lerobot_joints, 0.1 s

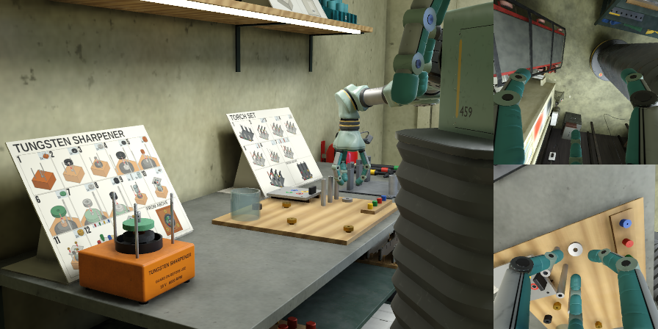R joints 111 116 -113 52 -125 98 -1, 18 -814 80, 0 0 -100, 2 100 0, 44, tips 0 -30 147, 26 15 147, -26 15 146. L joints -12 124 28 117 -87 104 -84, 346 357 387, 0 0 -100, 0 -100 0, 142, tips 0 82 147, 71 -41 147, -71 -41 147. Torso joints 455. Base. Camera 604 796 397, -17 -97 -16, -99 17 0
{"right_j1.pos": 110.8, "right_j2.pos": 116.4, "right_j3.pos": -112.6, "right_j4.pos": 51.9, "right_j5.pos": -124.6, "right_j6.pos": 97.7, "right_j7.pos": -1.0, "right_grip.pos": 31, "right_thumb_x.pos": 0.0, "right_thumb_y.pos": -30.3, "right_thumb_z.pos": 146.5, "right_index_x.pos": 25.8, "right_index_y.pos": 15.3, "right_index_z.pos": 146.6, "right_middle_x.pos": -25.9, "right_middle_y.pos": 15.0, "right_middle_z.pos": 146.5, "left_j1.pos": -12.0, "left_j2.pos": 123.9, "left_j3.pos": 28.5, "left_j4.pos": 117.5, "left_j5.pos": -87.0, "left_j6.pos": 103.8, "left_j7.pos": -84.1, "left_grip.pos": 100, "left_thumb_x.pos": 0.0, "left_thumb_y.pos": 82.0, "left_thumb_z.pos": 146.6, "left_index_x.pos": 71.1, "left_index_y.pos": -41.0, "left_index_z.pos": 146.5, "left_middle_x.pos": -71.1, "left_middle_y.pos": -41.0, "left_middle_z.pos": 146.5, "t1.pos": 455.3, "forward.pos": 0.0, "left.pos": 0.0, "turn_left.pos": 0.0}

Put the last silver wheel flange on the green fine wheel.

{"right_j1.pos": 119.0, "right_j2.pos": 116.2, "right_j3.pos": -122.2, "right_j4.pos": 47.6, "right_j5.pos": -122.9, "right_j6.pos": 92.5, "right_j7.pos": -0.8, "right_grip.pos": 31, "right_thumb_x.pos": 0.0, "right_thumb_y.pos": -30.2, "right_thumb_z.pos": 146.1, "right_index_x.pos": 26.2, "right_index_y.pos": 15.4, "right_index_z.pos": 146.7, "right_middle_x.pos": -26.2, "right_middle_y.pos": 15.0, "right_middle_z.pos": 146.6, "left_j1.pos": -12.0, "left_j2.pos": 124.0, "left_j3.pos": 28.5, "left_j4.pos": 117.5, "left_j5.pos": -87.0, "left_j6.pos": 103.8, "left_j7.pos": -84.1, "left_grip.pos": 100, "left_thumb_x.pos": 0.0, "left_thumb_y.pos": 82.0, "left_thumb_z.pos": 146.6, "left_index_x.pos": 71.1, "left_index_y.pos": -41.1, "left_index_z.pos": 146.5, "left_middle_x.pos": -71.1, "left_middle_y.pos": -41.0, "left_middle_z.pos": 146.5, "t1.pos": 455.3, "forward.pos": 0.0, "left.pos": 0.1, "turn_left.pos": 0.0}
